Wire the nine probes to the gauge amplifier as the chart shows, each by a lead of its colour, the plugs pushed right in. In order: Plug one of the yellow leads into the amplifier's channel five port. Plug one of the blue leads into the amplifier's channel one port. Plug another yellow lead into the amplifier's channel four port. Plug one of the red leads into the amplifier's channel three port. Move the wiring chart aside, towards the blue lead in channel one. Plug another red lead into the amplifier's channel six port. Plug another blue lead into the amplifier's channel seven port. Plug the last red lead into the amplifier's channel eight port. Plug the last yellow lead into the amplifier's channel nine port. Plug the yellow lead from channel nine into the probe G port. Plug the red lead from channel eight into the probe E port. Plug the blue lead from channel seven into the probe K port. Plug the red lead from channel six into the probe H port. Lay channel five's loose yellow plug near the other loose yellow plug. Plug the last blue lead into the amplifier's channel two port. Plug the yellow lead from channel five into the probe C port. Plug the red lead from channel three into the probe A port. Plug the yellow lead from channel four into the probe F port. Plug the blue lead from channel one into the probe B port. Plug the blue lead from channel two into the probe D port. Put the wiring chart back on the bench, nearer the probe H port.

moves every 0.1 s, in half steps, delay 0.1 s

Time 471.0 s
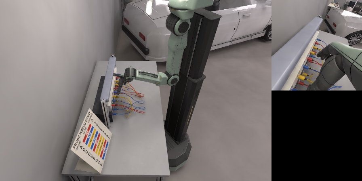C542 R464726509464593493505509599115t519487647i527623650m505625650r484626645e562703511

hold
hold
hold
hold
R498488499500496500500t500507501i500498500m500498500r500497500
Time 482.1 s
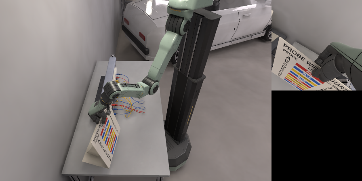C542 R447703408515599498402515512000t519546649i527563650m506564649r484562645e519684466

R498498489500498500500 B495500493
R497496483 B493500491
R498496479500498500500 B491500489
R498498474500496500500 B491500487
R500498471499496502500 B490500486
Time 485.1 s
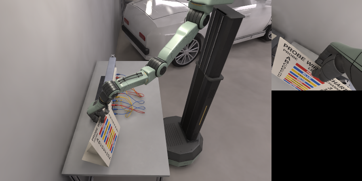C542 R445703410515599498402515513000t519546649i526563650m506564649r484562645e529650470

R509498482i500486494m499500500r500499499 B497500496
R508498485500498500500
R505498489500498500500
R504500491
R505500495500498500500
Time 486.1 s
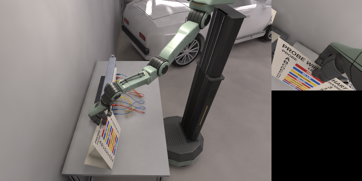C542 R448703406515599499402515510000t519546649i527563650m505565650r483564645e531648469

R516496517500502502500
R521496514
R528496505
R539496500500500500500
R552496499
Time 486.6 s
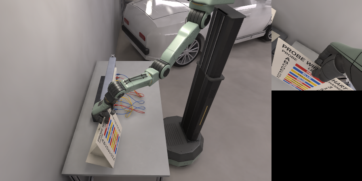C542 R453703408514599498402514511000t519546649i527563650m505565650r483564645e535655471

R564496500
R572492500
R576492501
R576494501500498498500
R575494498
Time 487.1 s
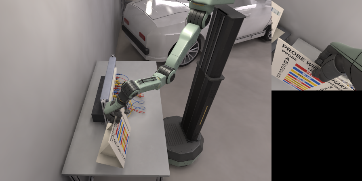C542 R470701408513599498402513511000t519546649i527563650m505565650r483564645e546668473

R574494500502498499500
R574494500
R575492498
R568492499
R560494501500498498500
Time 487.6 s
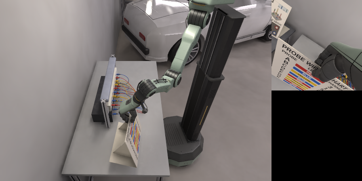C542 R491700408513599498401513510000t519546649i527563650m505565650r483564645e557676475

R543494501
R531496500
R523496500
R518496501
R513496499
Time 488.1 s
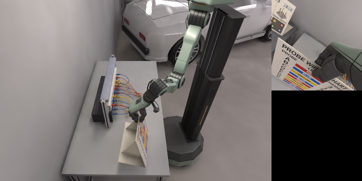C542 R503699408514599498401514509000t519546649i527563650m505565650r483564645e563680476

hold
hold
hold
hold
hold
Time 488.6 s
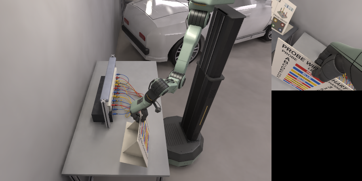C542 R504699408514599499401514509000t519546649i527563650m505565650r483564645e563680476

R502498499 B500500499
B500500498
R502498499 B500500497
R504498499500498500500 B500500495
R505498497 B500500494
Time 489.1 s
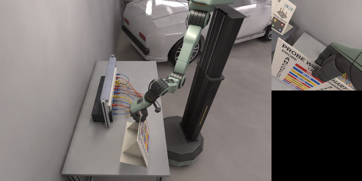C542 R504699408514599499401514510000t519546649i527563650m505565650r483564645e563680476

R507498496500498500500 B500500493
R510498492500498500500 B500500491
R512500491500498500500 B500500490
R513498487500496500500 B500500489
R517498485500496500500 B500500488
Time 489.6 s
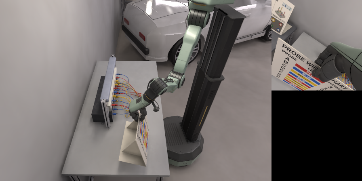C542 R503699410514599499402514510000t519546649i527563650m505565650r483564645e563680477

R520498484500496500500 B500500487
R522498482500496500500 B500500486
R522498480500494500500 B500500485
R524498480500494500500 B500500484
R526498478498494500500 B500500483
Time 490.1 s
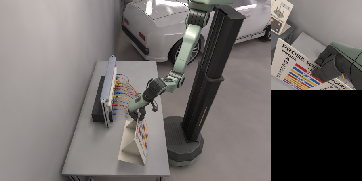C542 R501699411514599499402514511000t519546649i527563650m505565650r483564645e562679477

R528498476498494500500 B500500482
R530498476500494500500 B500500482
R531498474500494500500 B500500481
R533498471500492500500 B500500480
R533498471500492500500 B500500479
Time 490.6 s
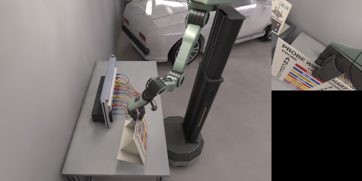C542 R501699412514599498402514512000t519546649i527563650m505565650r483564645e561679478

R532498470500492500500 B500500478
R534498470498492500500 B500500478
R537498467498492498500 B500500477
R539498467500492498500t501516495r501498500 B500500477
R540498466500490500500 B500500477
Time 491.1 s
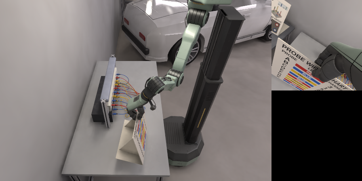C542 R499698412514599498402514513000t519546649i527563650m505565650r483564645e561678479

R540498465500490500500 B500500476
R541498463500492500500 B500500475
R540498464500492500500 B500500476
R542498463500490500500 B500500476
R543498462498490500500 B500500476
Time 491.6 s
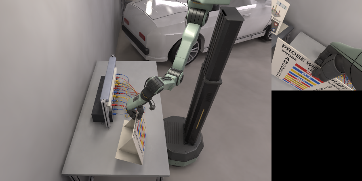C542 R499699413514599499402514514000t519546649i527563650m505565650r484564646e560677480

R542498463498490500500r500496498 B500500476
R542498464500490498500 B500500476
R541498464500490498500 B500500476
R541500463500490500500 B500500476
R542500464500490500500t502517494m501496498r501498499 B500500477
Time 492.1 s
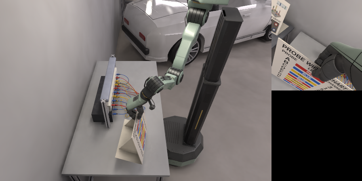C542 R499698413514599498402514513000t519546649i527563650m505565650r483563645e560676481

R541498463498492500500 B500500477
R541496464498492500500 B500500478
R539496466500490500500 B500500478
R539498465500490500500 B500500479
R538500467500492500500 B500500479
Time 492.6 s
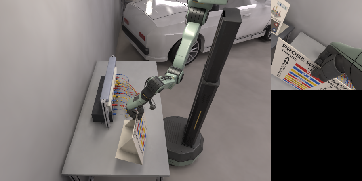C542 R499698413514599498402514513000t519546649i527563650m506564649r484563645e561675482

R537498468499492498500 B500500480
R534496468499492498500 B500500481
R534498470500492500500 B500500482
R534500471500492500500 B500500482
R532498471498492501500 B500500483
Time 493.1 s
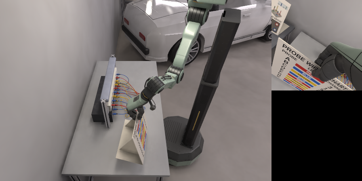C542 R499698412514599498402514513000t519546649i527563650m506564649r484563645e561673482

R531498473498494501500m500498499 B500500485
R529498476500494500500 B500500486
R527498476500494500500 B500500486
R526498478500494500500 B500500487
R524498479500494500500 B500500489
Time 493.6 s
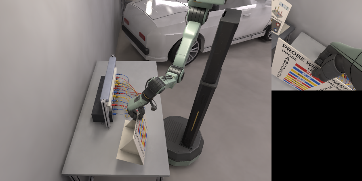C542 R500699412514599498402514512000t519546649i527563650m506564649r484563645e561673482

R522498481500494500500 B500500490
R520498482 B500500491
R517498485499496498500 B500500492
R516496486 B500500494
R515498489500496500500 B500500495
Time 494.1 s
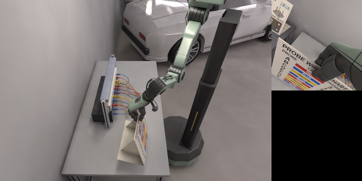C542 R501699411514599499402514511000t519546649i527563650m506564649r484563645e562672482

R511498490 B500500496
R510498493
R508498494500498500500 B500500499
R508500494
R508498494500498500500 B499500501
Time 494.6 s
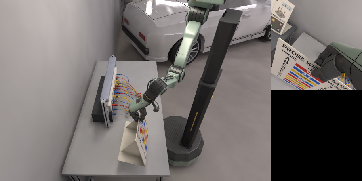C542 R503699409514599499402514510000t519546649i527563650m506564649r484563645e563672481

R500498500 B498500502
B497500503
R494498505 B497500503
R491498509 B496500504
R486498511500502500500 B495500505
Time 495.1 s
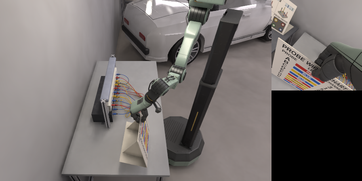C542 R504699408514599499401514509000t519546649i527563650m506564649r484563645e564671480

R486498511 B495500506
R484498512498502501500 B494500506
R479498517 B493500507
R475498518500502500500 B492500507
R475498518500504500500 B492500508
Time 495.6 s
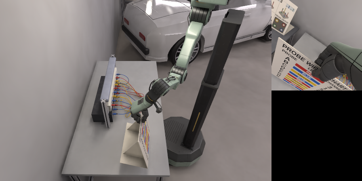C542 R505699407514599499401514508000t519546649i527563650m506564649r484563645e566672479

R472498521t503517494m500499499r500499499 B491500509
R469498523500502500500 B490500510
R468498522500504500500 B490500510
R465498526501504502500 B489500510
R461498527501504502500 B488500511
